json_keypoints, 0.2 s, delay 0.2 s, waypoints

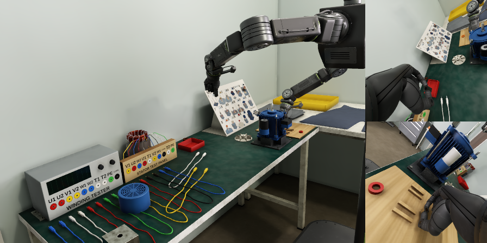R 438 -207 21, 0 0 -100, 6 100 0, 3, tips 14 27 90, 15 48 92, 6 37 56, -8 33 51, -18 33 46. L 508 321 320, 0 0 -100, -76 65 -1, 4, tips 14 -27 90, 15 -48 92, 5 -38 52, -9 -35 47, -18 -35 42. Base. Camera -338 1377 627, 68 -67 -29, -72 -69 -8
{"right": {"points": [437.1, -206.7, 140.5, 436.9, -218.8, 20.6, 438.2, -195.7, 20.5], "thumb": [14.3, 26.7, 90.2], "index": [15.3, 48.2, 91.7], "middle": [5.7, 36.7, 56.3], "ring": [-8.4, 33.2, 51.3], "little": [-17.8, 33.4, 46.3]}, "left": {"points": [507.1, 321.6, 440.3, 498.7, 328.9, 320.2, 516.5, 313.5, 320.3], "thumb": [14.0, -26.6, 90.4], "index": [15.3, -48.0, 91.7], "middle": [5.4, -37.7, 52.5], "ring": [-8.7, -35.2, 47.2], "little": [-18.3, -35.2, 42.4]}, "base": [0.0, 0.0, 0.000]}

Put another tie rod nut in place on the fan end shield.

{"right": {"points": [438.3, -202.3, 175.9, 438.5, -212.8, 56.0, 439.4, -192.8, 55.9], "thumb": [15.4, 34.7, 87.0], "index": [16.5, 41.4, 88.2], "middle": [5.7, 36.7, 54.9], "ring": [-8.4, 33.3, 49.8], "little": [-16.9, 33.4, 45.3]}, "left": {"points": [507.1, 321.7, 440.3, 500.0, 327.8, 320.3, 515.2, 314.7, 320.4], "thumb": [15.5, -34.5, 86.8], "index": [16.4, -40.4, 87.5], "middle": [5.3, -37.2, 53.2], "ring": [-7.9, -34.0, 48.4], "little": [-17.8, -34.3, 43.1]}, "base": [-0.2, -0.5, 0.000]}
